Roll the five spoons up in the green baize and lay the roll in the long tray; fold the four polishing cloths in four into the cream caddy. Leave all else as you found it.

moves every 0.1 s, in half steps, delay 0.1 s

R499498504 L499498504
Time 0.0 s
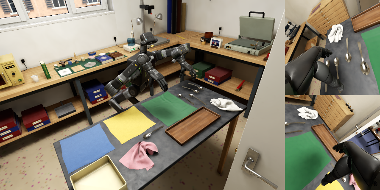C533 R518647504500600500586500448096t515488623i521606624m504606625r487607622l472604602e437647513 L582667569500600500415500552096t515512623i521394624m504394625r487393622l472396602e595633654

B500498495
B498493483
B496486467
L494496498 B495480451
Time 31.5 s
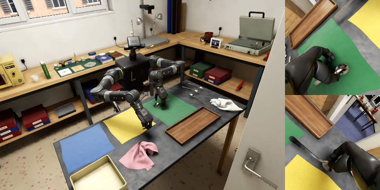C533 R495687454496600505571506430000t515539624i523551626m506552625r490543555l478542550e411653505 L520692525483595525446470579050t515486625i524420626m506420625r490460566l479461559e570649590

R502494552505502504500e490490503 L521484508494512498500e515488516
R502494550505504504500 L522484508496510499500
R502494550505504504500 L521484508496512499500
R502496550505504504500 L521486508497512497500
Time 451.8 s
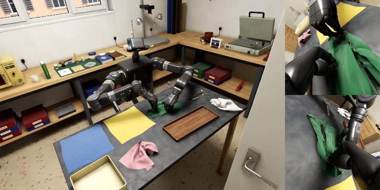C533 R505693511499600500600501501000t513548624i522551626m504548626r487547622l472549609e407661492 L536700506500600499581501559000t516452622i524449624m507451624r490457556l478458551e589663588

R490498509
R490498509
R490500509
R488500508
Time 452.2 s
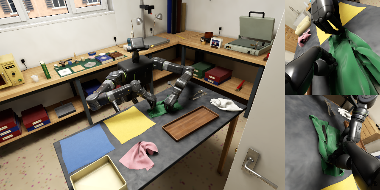C533 R504693513499600500600501501000t513548624i522551626m504548626r487547622l472549609e406661493 L536700506500600499581501559000t516452622i524449624m507451624r490457556l478458551e589663588

R488498508
R490498509
R490498509
R490500509
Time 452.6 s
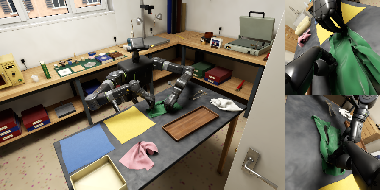C533 R502693514499600500600501501000t513548624i522551626m504548626r487547622l472549609e404661493 L536700506500600499581501559000t516452622i524449624m507451624r490457556l478458551e589663588

R490498509
R490498509
R488498508
R488500508
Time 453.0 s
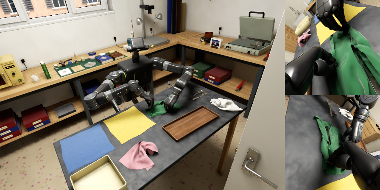C533 R500693515499600500600501501000t513548624i522551626m504548626r487547622l472549609e402661494 L536700506500600499581501559000t516452622i524449624m507451624r490457556l478458551e589663588

R488500508
R490498509
R490498509
R488498508
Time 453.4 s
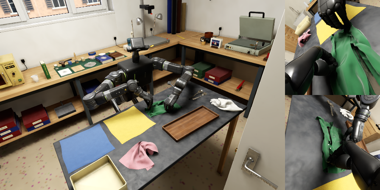C533 R498693517499600500600501501000t513549624i522551626m504548626r487547622l472549609e400660495 L536700506500600499581501559000t516452622i524449625m507451624r490457556l478458551e589663588

R488500508
R490498509
R490498509
hold
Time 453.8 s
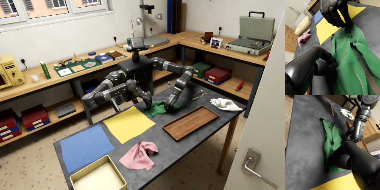C533 R496693518500600500600500501000t513549624i522551626m504548626r487547622l472549609e398660496 L536700506500600499581501559000t516452622i525449625m507451624r490457556l478458551e589663588

R494498504
hold
hold
R499498504
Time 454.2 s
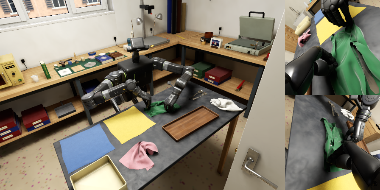C533 R495693518500600500600500501000t513549624i522551626m504548626r487547622l472549609e397660496 L536700507499600500581501559000t516452622i525449625m507451624r490457556l478458551e589663588

hold
hold
hold
hold
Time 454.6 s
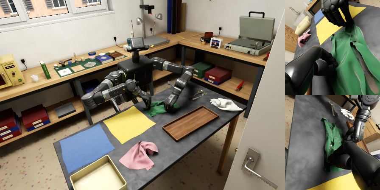C533 R495693519500600500600500501000t513549624i522551626m504548626r487547622l472549609e397660496 L536700507499600500581501559000t516452622i525449625m507451624r490457556l478458551e589663588

hold
hold
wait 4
R497498503500498500500
hold
